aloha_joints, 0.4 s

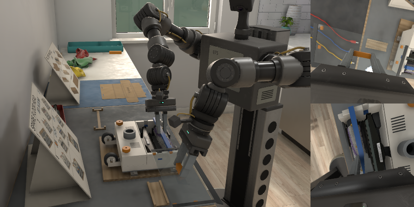R joints 119 -5 -124 96 -33 14 -53, 508 90 75, 11 32 -94, 94 -33 0, 13. L joints 115 47 -116 83 -65 12 -71, 642 404 123, 33 -12 -94, -33 -94 0, 49. Torso joints 649. Base. Camera 1120 1040 616, -49 -80 -36, -86 51 2
[2.011, 0.826, -2.020, 1.451, -1.139, 0.210, -1.247, 0.45, 2.081, -0.091, -2.164, 1.681, -0.577, 0.245, -0.927, 0.12, 0.649, 0.000, 0.000, 0.000]

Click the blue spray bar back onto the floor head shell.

[2.011, 0.824, -2.021, 1.449, -1.139, 0.211, -1.248, 0.36, 2.090, -0.074, -2.174, 1.616, -0.581, 0.315, -0.978, 0.00, 0.649, 0.000, 0.000, 0.000]
